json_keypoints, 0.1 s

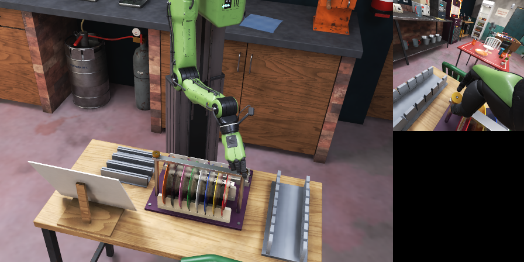R 573 -190 1000, 15 27 -95, 86 -50 0, 21, tips 13 23 124, 15 72 126, 6 45 65, -11 42 57. Base. Camera 1399 -868 1956, -69 40 -60, 48 88 4
{"arm": {"points": [554.8, -223.0, 1113.9, 555.7, -179.9, 1000.1, 590.8, -200.3, 999.9], "thumb": [13.3, 22.8, 123.8], "index": [15.4, 72.1, 125.6], "middle": [6.4, 44.6, 65.1], "ring": [-10.7, 42.0, 57.2]}, "base": [0.0, 0.0, 0.000]}

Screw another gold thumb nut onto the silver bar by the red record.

{"arm": {"points": [553.6, -223.7, 1113.9, 551.4, -179.0, 1000.0, 592.9, -203.1, 999.8], "thumb": [15.1, 17.2, 124.4], "index": [15.3, 75.0, 125.6], "middle": [6.4, 44.7, 71.0], "ring": [-9.7, 41.2, 62.7]}, "base": [0.0, 0.0, -0.001]}
